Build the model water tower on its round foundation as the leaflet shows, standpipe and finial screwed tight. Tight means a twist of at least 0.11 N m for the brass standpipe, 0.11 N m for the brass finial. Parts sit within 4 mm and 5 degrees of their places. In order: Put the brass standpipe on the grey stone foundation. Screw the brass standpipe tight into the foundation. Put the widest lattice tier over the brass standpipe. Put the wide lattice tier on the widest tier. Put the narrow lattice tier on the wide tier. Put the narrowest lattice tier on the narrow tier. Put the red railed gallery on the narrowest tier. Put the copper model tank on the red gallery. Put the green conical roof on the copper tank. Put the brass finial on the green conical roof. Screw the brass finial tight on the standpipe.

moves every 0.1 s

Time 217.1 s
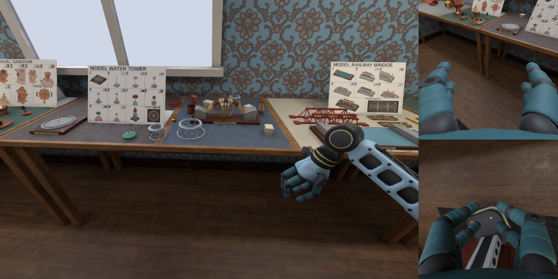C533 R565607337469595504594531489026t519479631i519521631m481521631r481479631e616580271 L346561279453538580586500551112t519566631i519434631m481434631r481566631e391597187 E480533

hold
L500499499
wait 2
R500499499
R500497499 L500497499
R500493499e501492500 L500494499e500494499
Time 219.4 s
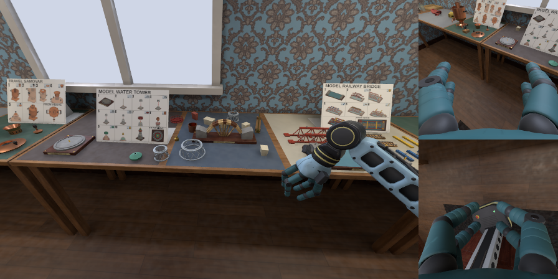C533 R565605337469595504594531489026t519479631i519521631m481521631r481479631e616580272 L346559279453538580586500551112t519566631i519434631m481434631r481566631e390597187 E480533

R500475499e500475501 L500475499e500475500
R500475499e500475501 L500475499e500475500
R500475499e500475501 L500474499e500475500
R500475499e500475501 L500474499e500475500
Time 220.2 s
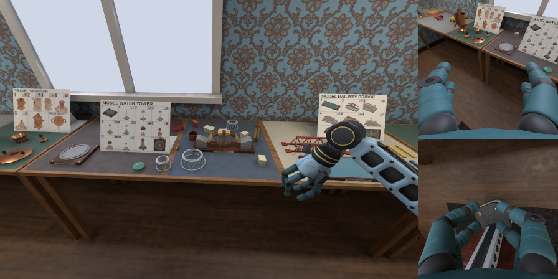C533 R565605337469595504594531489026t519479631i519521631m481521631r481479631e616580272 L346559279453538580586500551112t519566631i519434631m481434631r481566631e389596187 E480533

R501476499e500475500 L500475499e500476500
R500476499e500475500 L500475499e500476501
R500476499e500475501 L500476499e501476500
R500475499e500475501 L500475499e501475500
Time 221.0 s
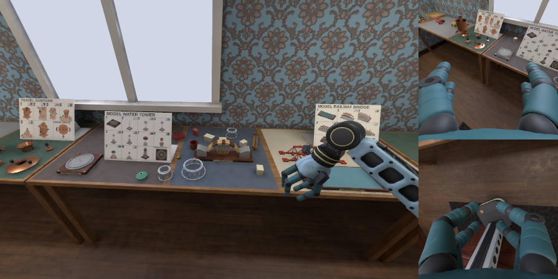C533 R565605337469595504594531489026t519479631i519521631m481521631r481479631e616580272 L346559279453538580586500551112t519566631i519434631m481434631r481566631e390597187 E480533

R501474499e500474500 L500474499e500474500
R501474499e500474501 L500474499e500474500
R500474499e500474501 L500475499e500475500
R500475499e500475501 L500475498e501476500
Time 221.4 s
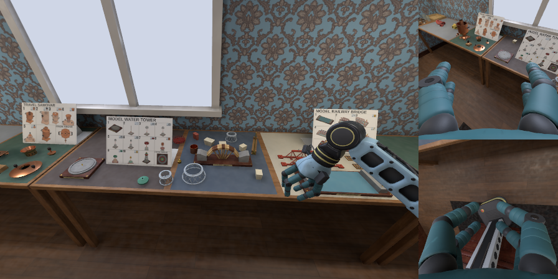C533 R565605337469595504594531489026t519479631i519521631m481521631r481479631e616580272 L346560279453538580586500551112t519566631i519434631m481434631r481566631e390597187 E480533

R500476499e500475500 L500476498e501476500
R500479499e500476499 L501478499e502477499
R500482499e500478499 L501482499e503480499
R501487499e500484499 L501487499e503486499
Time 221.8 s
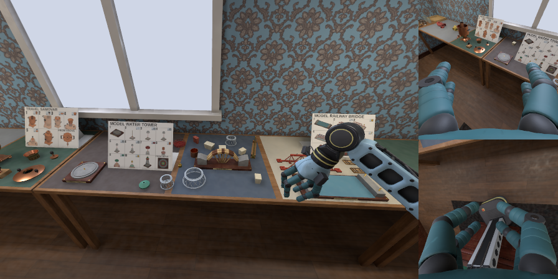C533 R565607337469595504594531489026t519479631i519521631m481521631r481479631e616580271 L346561279453538580586500551112t519566631i519434631m481434631r481566631e390597187 E480533

R501492499 L500492499
hold
R500498499
hold
hold
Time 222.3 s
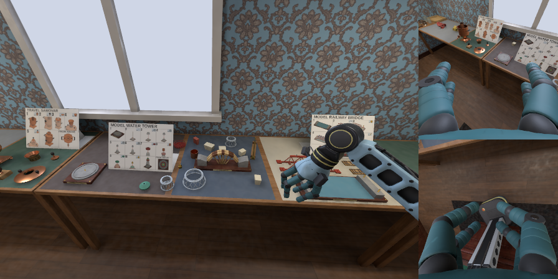C533 R565607337469595504594531489026t519479631i519521631m481521631r481479631e616580271 L346561279453538580586500551112t519566631i519434631m481434631r481566631e391597187 E480533

B501499500
B506498499
L501499499 B512496498
B519494497
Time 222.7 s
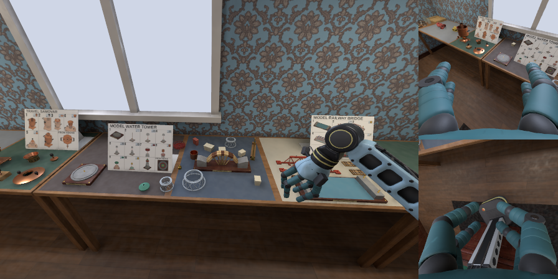C533 R565607338469595504594531489026t519479631i519521631m481521631r481479631e616580273 L346561280453537580586500551112t519566631i519434631m481434631r481566631e390597188 E480533

B525491496
B531489495
B536487494
B541485493
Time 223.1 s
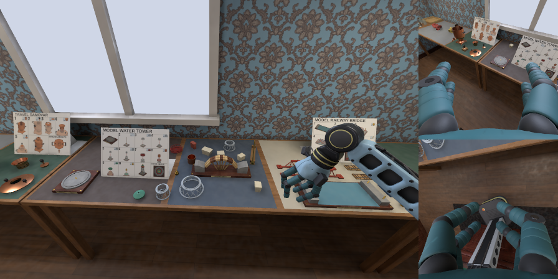C533 R565607337469595504594531489026t519479631i519521631m481521631r481479631e616580272 L346561279453538580586500551112t519566631i519434631m481434631r481566631e391597188 E480533

B546483493
B551482492
B554480491
B557479491
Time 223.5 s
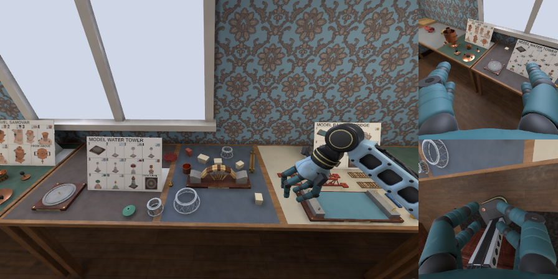C533 R565607337469595504594531489026t519479631i519521631m481521631r481479631e616580272 L346561279453538580586500551112t519566631i519434631m481434631r481566631e391597187 E480533

B559478491
B561478490
B562477490
B563477490
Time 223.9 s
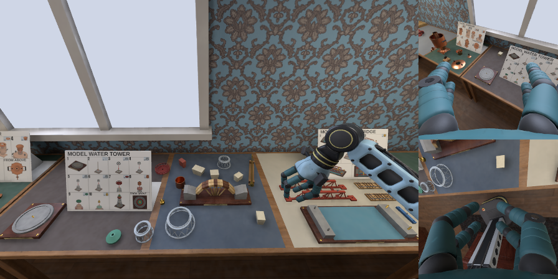C533 R565607337469595504594531489026t519479631i519521631m481521631r481479631e616580271 L346561279453538580586500551112t519566631i519434631m481434631r481566631e391597187 E480533

B563477490
B562478490
B560478490
B558479490
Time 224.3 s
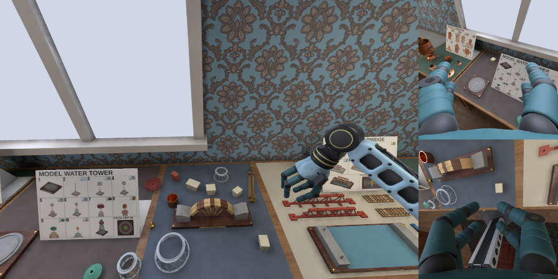C533 R565607337469595504594531489026t519479631i519521631m481521631r481479631e616580271 L346561279453538580586500551112t519566631i519434631m481434631r481566631e391597186 E480533

B556480491
B553481492
B548482492
B543484493
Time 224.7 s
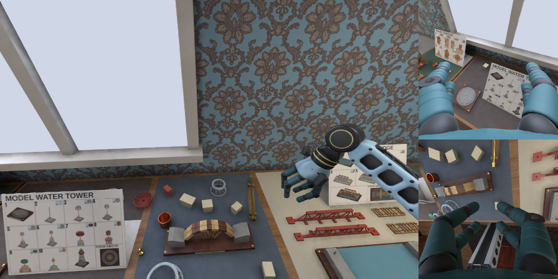C533 R565607337469595504594531489026t519479631i519521631m481521631r481479631e616580270 L346561279453538580586500551112t519566631i519434631m481434631r481566631e391597186 E480533

B539486494
B534488494
B528490495
B522492497
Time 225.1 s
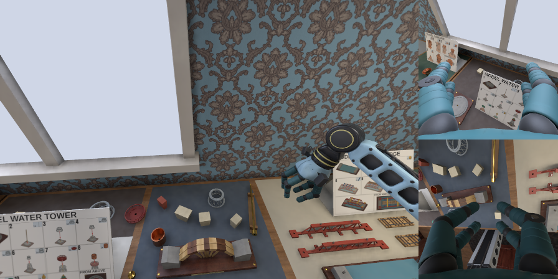C533 R565607337469595504594531489026t519479631i519521631m481521631r481479631e616580270 L347561279453538580586500551112t519566631i519434631m481434631r481566631e391597186 E480533

B515494498
B509497498
hold
hold
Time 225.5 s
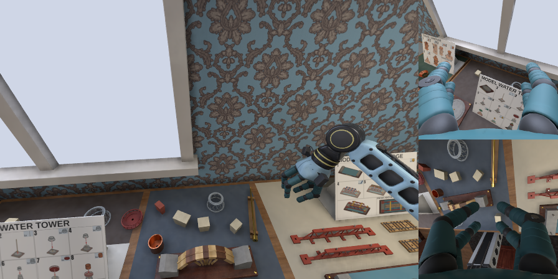C533 R565607337469595504594531489026t519479631i519521631m481521631r481479631e616580270 L347561279453538580586500551112t519566631i519434631m481434631r481566631e391597186 E480533

hold
hold
hold
hold
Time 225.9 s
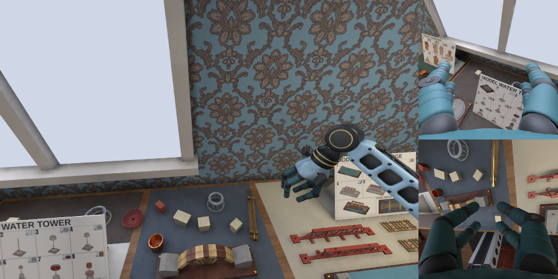C533 R565607337469595504594531489026t519479631i519521631m481521631r481479631e616580271 L346561279453538580586500551112t519566631i519434631m481434631r481566631e391597187 E480533

hold
hold
E500504
E502523
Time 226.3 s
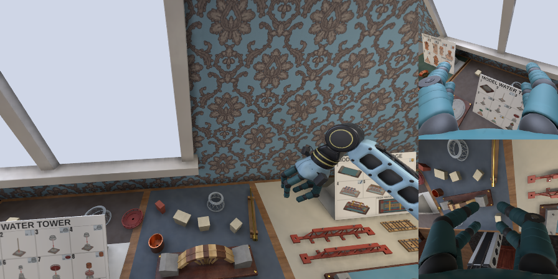C533 R565607337469595504594531489026t519479631i519521631m481521631r481479631e616580271 L346561279453538580586500551112t519566631i519434631m481434631r481566631e391597187 E480533

E505551
E508573
E508577
E506558
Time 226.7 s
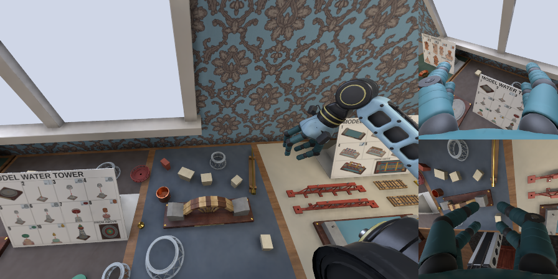C548 R568601338469595505594531486026t519479631i519521631m481521631r481479631e617574271 L348555286455538581587500549112t519566631i519434631m481434631r481566631e390591192 E481547

hold
hold
hold
hold
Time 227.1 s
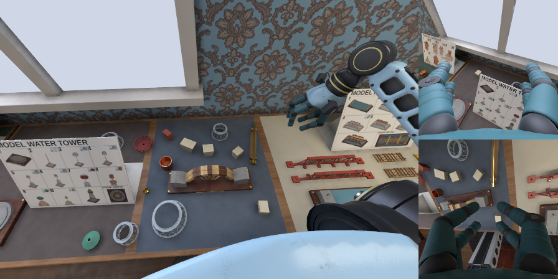C554 R569599339469595505594531485026t519479631i519521631m481521631r481479631e618571271 L348553289456538581588500548112t519566631i519434631m481434631r481566631e389588195 E482554

hold
hold
R501514501
R501531503500501500500
R500551506
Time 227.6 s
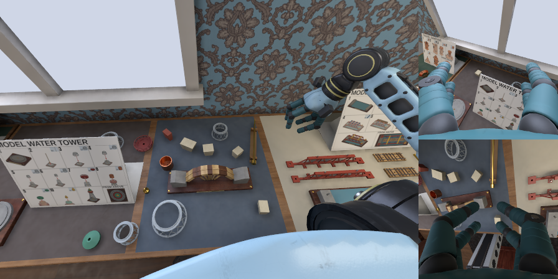C554 R569605340469595505594531485026t519479631i519521631m481521631r481479631e617572271 L348553289456538581588500548112t519566631i519434631m481434631r481566631e389588195 E482554

R499565509
R497574514501501500500
R495576518
R492575524501501500500
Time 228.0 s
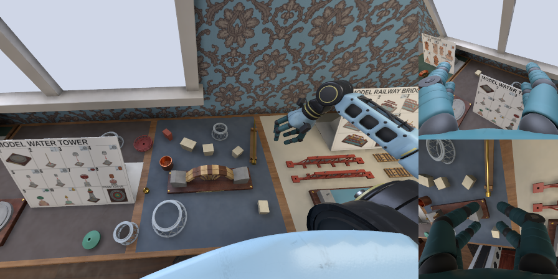C554 R567629345469595504594531484026t519479631i519521631m481521631r481479631e616574272 L348553289456538581588500548112t519566631i519434631m481434631r481566631e389588195 E482554

R490573529
R487569536
R484565540
R483554538502499499500
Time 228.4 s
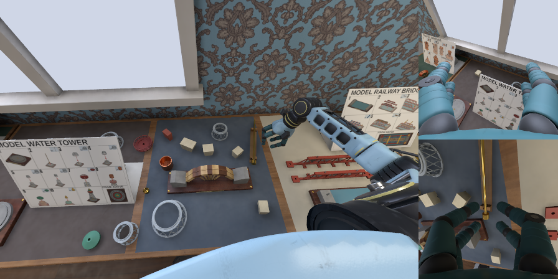C554 R563653357468595504593532483026t519479631i519521631m481521631r481479631e606585282 L348553289456538581588500548112t519566631i519434631m481434631r481566631e389588195 E482554

R486542531
R491525520
R496512509
hold
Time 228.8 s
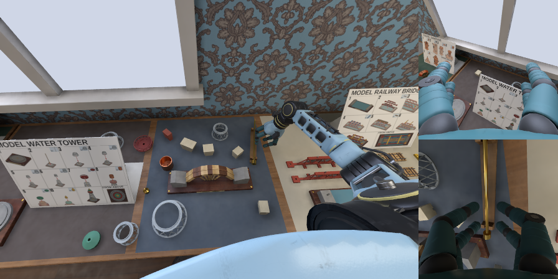C554 R561661363469595504594531484026t519479631i519521631m481521631r481479631e596592288 L349553289456538581588500548112t519566631i519434631m481434631r481566631e390588195 E482554

hold
hold
hold
R495508502
R491516504
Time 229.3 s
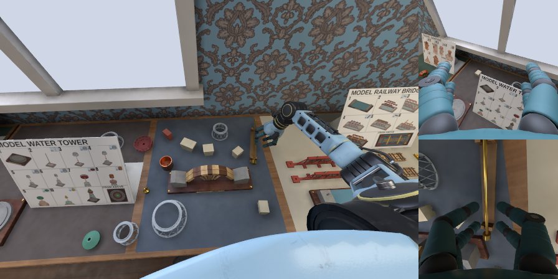C554 R560662364470595505594531484026t519479631i519521631m481521631r481479631e595593289 L348553289456538581588500548112t519566631i519434631m481434631r481566631e389588195 E482554

R490521504
R491521502500500500500t500504500i500496500m500496500r500504500
R493521500t500504499i500494498m500494498r500506498
R493520500t500503500i500497500m500497500r500503500
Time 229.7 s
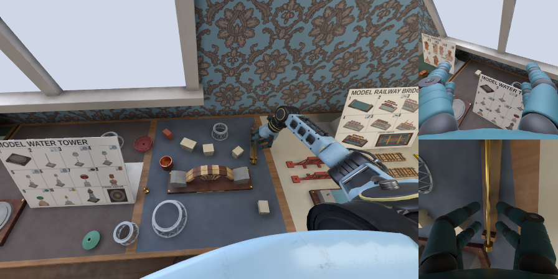C554 R557669365469595505594531484021t519482631i519518631m481519631r481481631e590595290 L348553289456538581588500548112t519566631i519434631m481434631r481566631e389588195 E482554

R496514500t500504499i500493498m500493498r500507498
Rt500499501i500501501m500501501r500499501
Rt500504499i500493498m500493498r500507498
Rt500503501i500497501m500498501r500502501
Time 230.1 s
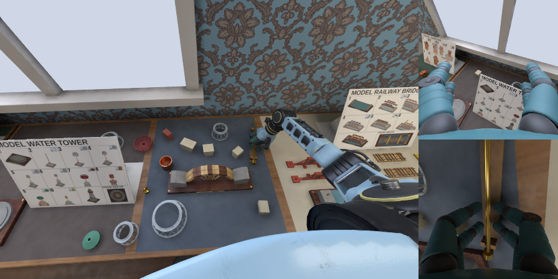C554 R556673365469595505594531484013t519484630i519514630m481514630r481486630e588597291 L349553289456538581588500548112t519566631i519434631m481434631r481566631e389588195 E482554

R500499499m500497501r500503501
Rt500503500i500498501m500498501r500502501
Rt500505500i500497501m500497501r500503501
Rt500505500i500496500m500495500r500505500
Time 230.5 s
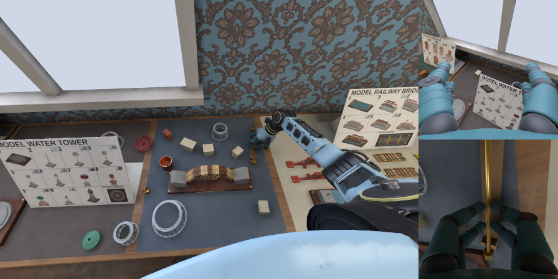C554 R556673365470595505594531484007t519488631i519511631m481512631r481488631e588597291 L348553289456538581588500548112t519566631i519434631m481434631r481566631e389588195 E482554

Rt500504500i500495500m500495500r500505500
Rt500502499i500495498m500495498r500504498
Rt500507496i500487494m500487494r500512494
Rt500513493i500479489m500480489r500520489
Rt500514493i500478488m500479488r500522488
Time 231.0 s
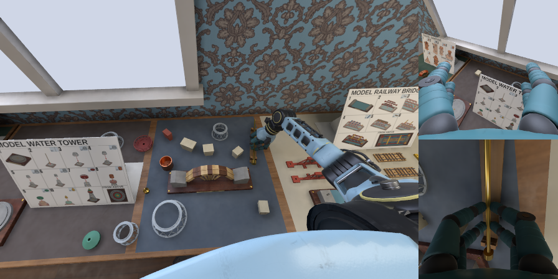C554 R556673365470595505594531484002t519491630i519509631m481509631r481491631e588597291 L348553289456538581588500548112t519566631i519434631m481434631r481566631e389588195 E482554

hold
hold
R500491499
R500482499
R499470499502499499500
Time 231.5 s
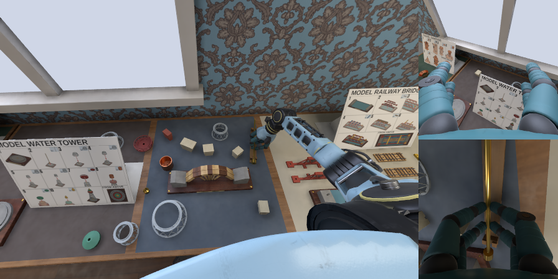C554 R556671365470595505594531485002t519491630i519509631m481509631r481491631e589596291 L348553289456538581588500548112t519566631i519434631m481434631r481566631e389588195 E482554

R495461498504498499500
R483454496510495497500
R469451493516492495500
R458451491521489495500
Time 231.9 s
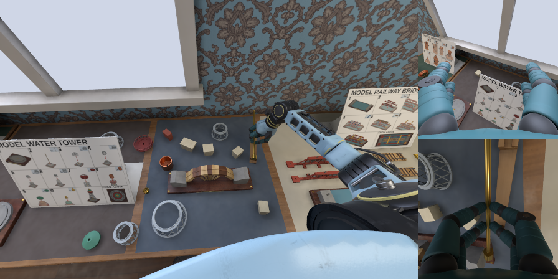C554 R551657364473595513596528492002t519491630i519509631m481509631r481491631e596593287 L348553289456538581588500548112t519566631i519434631m481434631r481566631e389588195 E482554

R452453490523488496500
R451454490523488497500
R451455490524488498500
R451455490524488499500
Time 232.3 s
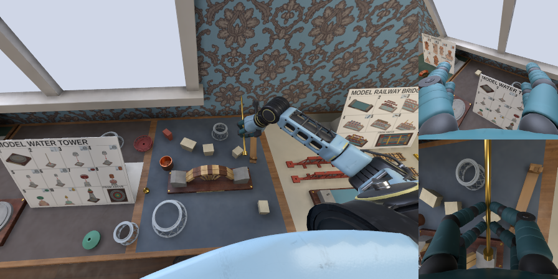C554 R535641362474590535597523512002t519491630i519509631m481509631r481491631e599592285 L348553289456538581588500548112t519566631i519434631m481434631r481566631e389588195 E482554

R451456489524488500500
R451456489524488502500e495504501
R452456490524488503500
R452456490524487504500
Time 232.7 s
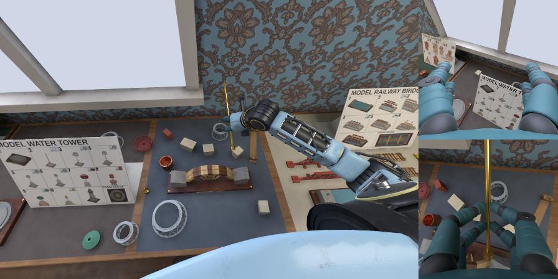C554 R518626359467577555593517531002t519491630i519509631m481509631r481491631e598593284 L348553289456538581588500548112t519566631i519434631m481434631r481566631e389588195 E482554

R453455491524488505500
R453455491524488506500
R455456491523488507500
R461462492520489507500e486509503
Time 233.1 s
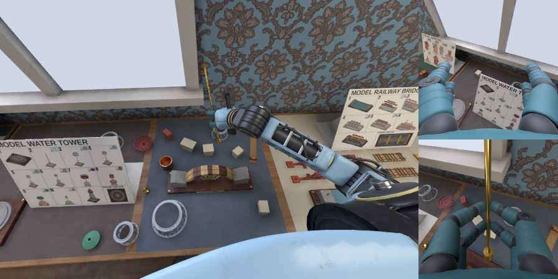C554 R502611356455557568587511548002t519491630i519509631m481509631r481491631e593597285 L348553289456538581588500548112t519566631i519434631m481434631r481566631e390588195 E482554

R469469493516492506500e489506504
R481480495510495504500e493503503
Re497501501
hold
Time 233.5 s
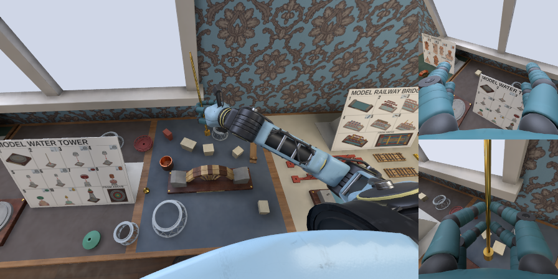C554 R493602355447545572583508556002t519491630i519509631m481509631r481491631e590599286 L349553289456538581588500548112t519566631i519434631m481434631r481566631e390588195 E482554

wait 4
R502500499
hold
hold
hold
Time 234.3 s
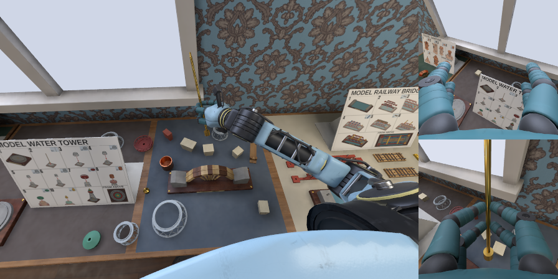C554 R493603355446544572582508556002t519491630i519509631m481509631r481491631e590599286 L349553289456538581588500548112t519566631i519434631m481434631r481566631e390588195 E482554

hold
B500503500
B499507500
R500499499 B499512500
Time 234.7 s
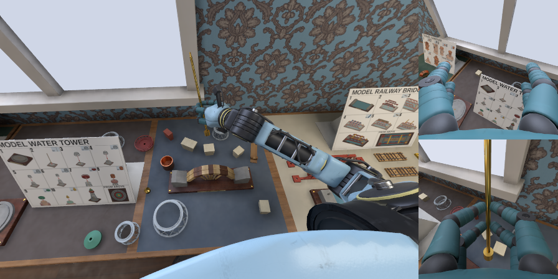C554 R493603355446544572582509556002t519491630i519509631m481509631r481491631e590599286 L348553289456538581588500548112t519566631i519434631m481434631r481566631e389588195 E482554

B499517500
B499523500
B498528500
B497532500
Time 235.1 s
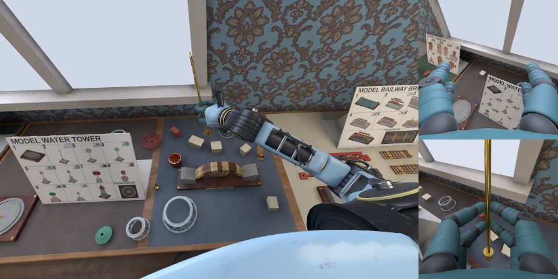C554 R493603355446544572582509556002t519491630i519509631m481509631r481491631e592599286 L348553289456538581588500548112t519566631i519434631m481434631r481566631e391588195 E482554

B497536500
B497540500
B497544500
B496548500
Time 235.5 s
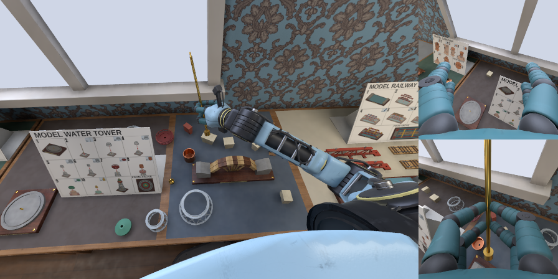C554 R493603355446544572582509556002t519491630i519509631m481509631r481491631e592599287 L348553289456538581588500548112t519566631i519434631m481434631r481566631e392588196 E482554

B496552500
B496555500
B496558500
B496560500
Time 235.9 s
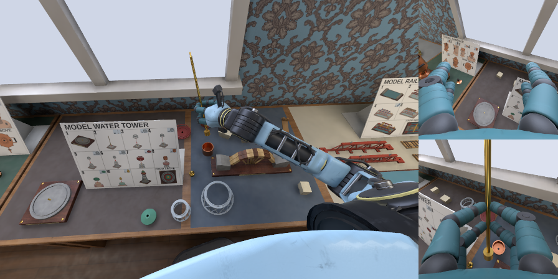C554 R493603355446544572582509556002t519491630i519509631m481509631r481491631e593599287 L348553289456538581588500548112t519566631i519434631m481434631r481566631e392588196 E482554

B495562500
B495564500
B495566500
B495566500
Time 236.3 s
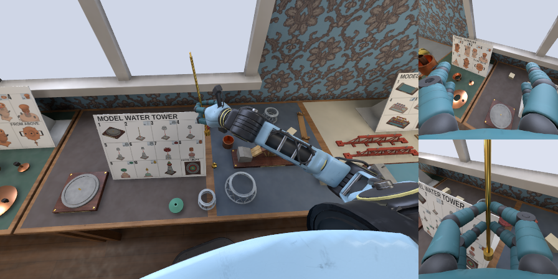C554 R493603355446544572582509556002t519491630i519509631m481509631r481491631e594599287 L348553289456538581588500548112t519566631i519434631m481434631r481566631e393588196 E482554

B495567499
B495567499
B495567500
B495566500
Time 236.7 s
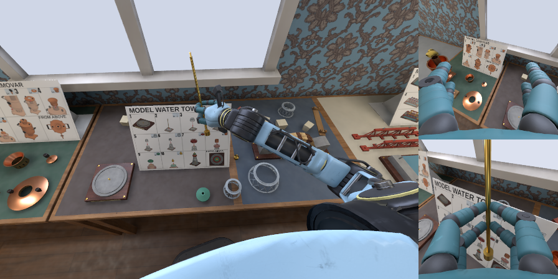C554 R493603355446544572582508556002t519491630i519509631m481509631r481491631e594599287 L348553289456538581588500548112t519566631i519434631m481434631r481566631e393588196 E482554

B495565500
B495563500
B495562500
B496560500
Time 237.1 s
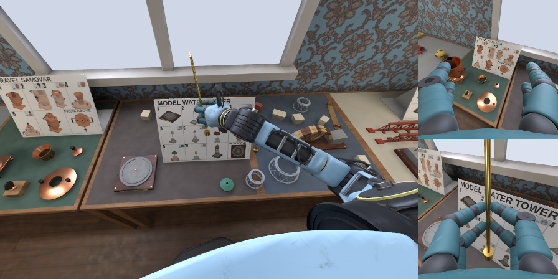C554 R493603355446544572582508556002t519491630i519509631m481509631r481491631e594599287 L349553289456538581588500548112t519566631i519434631m481434631r481566631e393588196 E482554

B496557500
B496554500
B496551500
Rt500512495i500478488 B496547500
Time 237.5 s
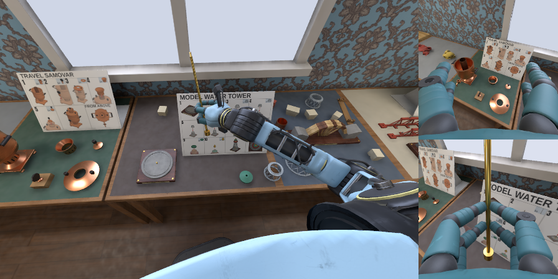C554 R493603355447544572582508556002t519491630i519509631m481509631r481491631e593599287 L349553289456538581588500548112t519566631i519434631m481434631r481566631e392588196 E482554

B497544500
B497540500
B497535500
B498531500
